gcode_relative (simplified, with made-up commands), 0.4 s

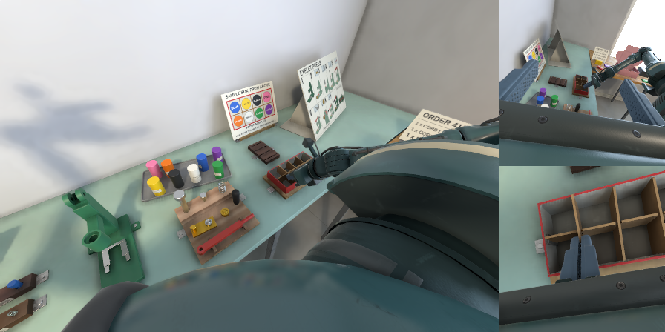R 344 -420 47, 61 1 -79, 1 -100 0, 2. L 500 150 480, -2 -100 -7, -100 2 7, 110. Base. Head -36 45. Camera 95 -48 517, 57 -42 -70, -59 -81 0

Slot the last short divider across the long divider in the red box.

T1 G91 G1 X-0.3 Y0.4 Z-9.8 A0.0 B0.0 C0.0 S0.0
